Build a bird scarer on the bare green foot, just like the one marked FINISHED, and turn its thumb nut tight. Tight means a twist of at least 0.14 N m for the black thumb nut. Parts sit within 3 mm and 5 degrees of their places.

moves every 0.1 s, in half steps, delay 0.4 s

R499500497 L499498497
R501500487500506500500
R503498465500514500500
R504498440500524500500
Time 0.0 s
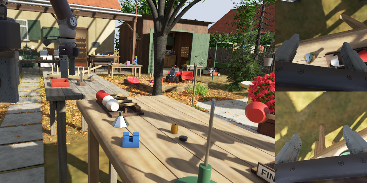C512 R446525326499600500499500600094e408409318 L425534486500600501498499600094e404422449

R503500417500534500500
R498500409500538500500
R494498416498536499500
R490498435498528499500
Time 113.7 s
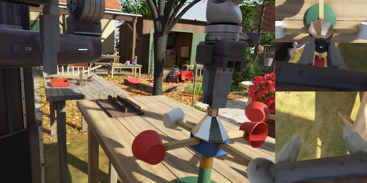C512 R461510316500600501577500563094e430395342 L541527362500600499526499403029e503425398

hold
hold
L499498502500500500513
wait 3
L498498503500496500500
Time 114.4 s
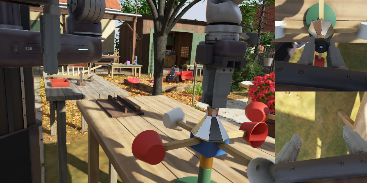C512 R461510316500600501577500563094e430395342 L541527362500600499526499403042e503425399

L497500505502462501500
L497502505502420501500
L498502503502398501500
L499500502500394500500
L499498502501396498500
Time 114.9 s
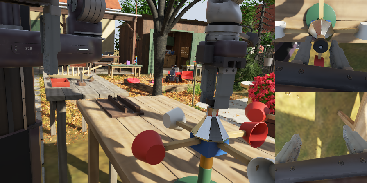C512 R461510316500600501577500563094e430395342 L541527362500600499530499405042e503425399

L498498503501394498500
L498498503500394500500
L499498502500394500500
L499498502500394500500
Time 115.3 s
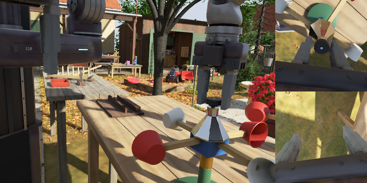C512 R461510316500600501577500563094e430395342 L541528362500600500591500458042e503425398

L497498501500394500500
L499498502500394500500
L499498502500394500500
L499500502500394500500
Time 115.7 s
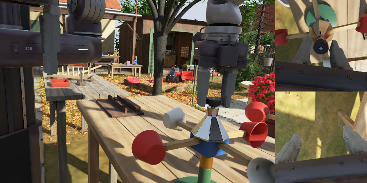C512 R461510316500600501577500563094e430395342 L541528362500600500597500525042e503425399

L497500501503394499500
L497498501503394499500
L499498502500394500500
L498498503498394499500
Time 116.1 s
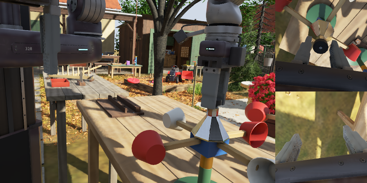C512 R461510316500600501577500563094e430395342 L541528362500600499542501591042e503425399

L498498503501394498500
L498498503501394498500
L499498502500394500500
L499498502500394500500
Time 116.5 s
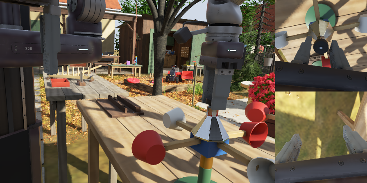C512 R461510316500600501577500563094e430395342 L541528362500600500475500597042e503426398

L499498502501394498500
L499500502501394498500
L497498501501400498500
L499498502500434500500
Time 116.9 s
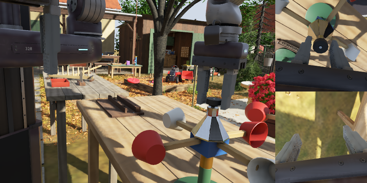C512 R461510316500600501577500563094e430395342 L541528362500600500414500551042e503426398

L499498502500474500500
hold
L499498502498500499460
L499498502498500499460
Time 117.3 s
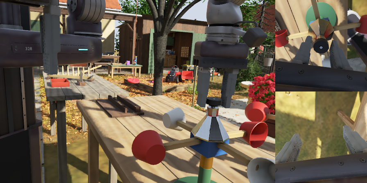C512 R461510316500600501577500563094e430395342 L541528362500600501403500477042e503426398

L498498503500500500471
hold
L498498503500506500500
L498498503500540500500
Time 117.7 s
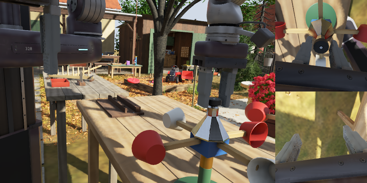C512 R461510316500600501577500563094e430395342 L541528362500600500403500474029e503426398

L498498503500580500500
L498498503500600500500
L498498503499606502500
L496498503499606502500
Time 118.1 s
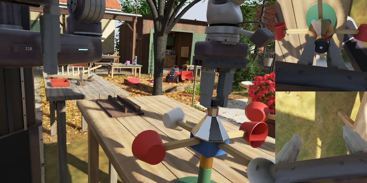C512 R461510316500600501577500563094e430395342 L541528362500600500401500486029e503426398

L496498503499606502500
L496498503499606502500
L496498503499606502500
L496498503499606502500
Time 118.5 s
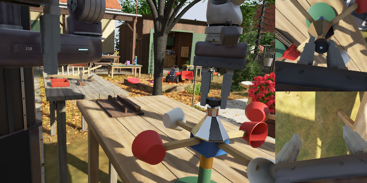C512 R461510316500600501577500563094e430395342 L541528362501600500419500558029e503426398

L496498503501606503500
L496498503501606503500
L496498503501606503500
L496498503501606503500
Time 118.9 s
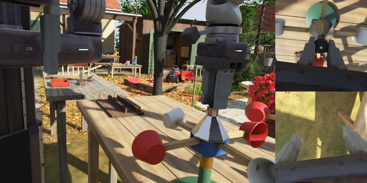C512 R461510316500600501577500563094e430395342 L541528362501600500484500599029e502425398

L495498504501606503500
L495498504501606503500
L497498505501606503500
L497498505501606503500
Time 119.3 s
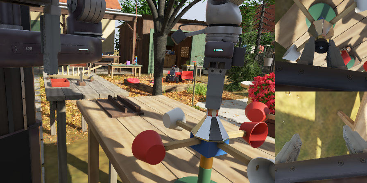C512 R461510316500600501577500563094e430395342 L541528362501600500558500581029e503426398

L497498505499606502500
L497498505499606502500
L498498503501606503500
L498498503501606503500
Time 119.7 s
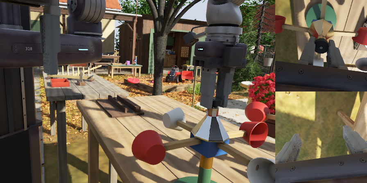C512 R461510316500600501577500563094e430395342 L541528362500600500599500516029e503426398

L498498503499606502500
L498498503499606502500
L498498503501602503500
L498498503501566503500
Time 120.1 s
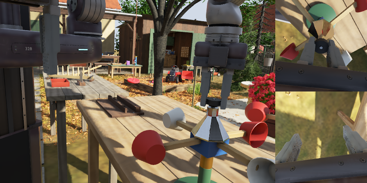C512 R461510316500600501577500563094e430395342 L541528362500600500581500442029e503426398

L498498503501526503500
hold
hold
L498498503502500501513
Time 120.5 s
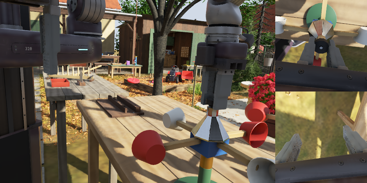C512 R461510316500600501577500563094e430395342 L541528362500600500528500404029e503426398

hold
hold
hold
L499498502500494500500
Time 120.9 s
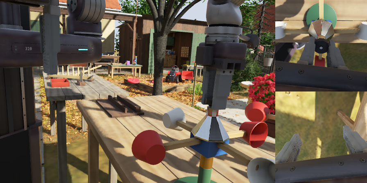C512 R461510316500600501577500563094e430395342 L541528362500600500525500403042e503426398

L499498502500460500500
L499498502500420500500
L499498502501398498500
L498498503501394498500
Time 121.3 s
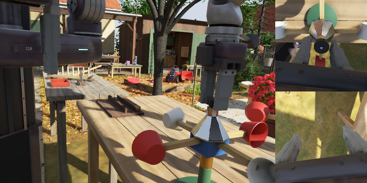C512 R461510316500600501577500563094e430395342 L541528362500600501527501404042e503426398

L496498503500394500500
L499498502500394500500
L499498502501396498500
L499500502501394498500
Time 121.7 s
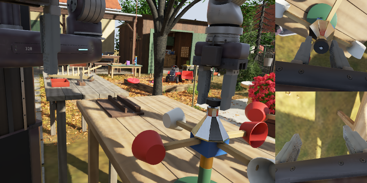C512 R461510316500600501577500563094e430395342 L541528362500600500586500450042e503426398

L497500501500394500500
L499498502500394500500
L499498502501394498500
L499498502501394498500
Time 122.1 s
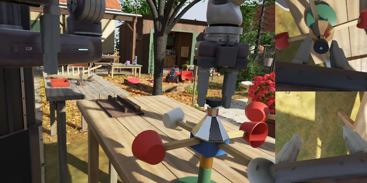C512 R461510316500600501577500563094e430395342 L541528362500600500599500516042e503426398

L498498503500394500500
L498498503500394500500
L499498502500394500500
L497498501501394498500
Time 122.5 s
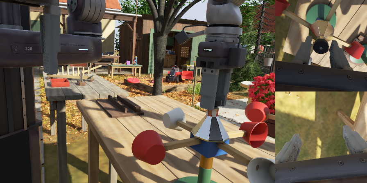C512 R461510316500600501577500563094e430395342 L541528362500600500551500586042e503426398

L499498502501394498500
L499498502500396500500
L499498502500396500500
L499498502501394498500
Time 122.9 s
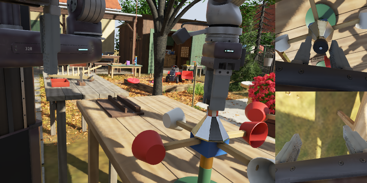C512 R461510316500600501577500563094e430395342 L541528362500600500474500597042e503426398

L499498502501394498500
L498498503501394498500
L498498503501394498500
L499498502500398500500
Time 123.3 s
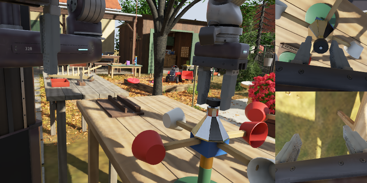C512 R461510316500600501577500563094e430395342 L541528362500600500419500559042e503426398

L499498502498432499500
hold
L497498501500496500500
L497498501500500500460
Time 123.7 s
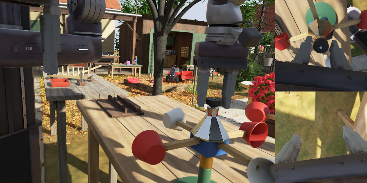C512 R461510316500600501577500563094e430395342 L541528362500600501401500486042e503426398

L499498502500500500460
L499498502500500500471
hold
L499498502500506500500
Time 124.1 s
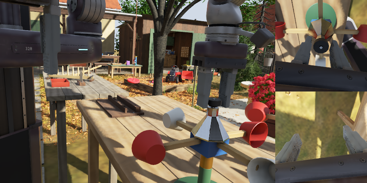C512 R461510316500600501577500563094e430395342 L541528362500600500403500474029e503426398

L499498502500540500500
L497498501500580500500
L497498501500602500500
L497498501497606501500
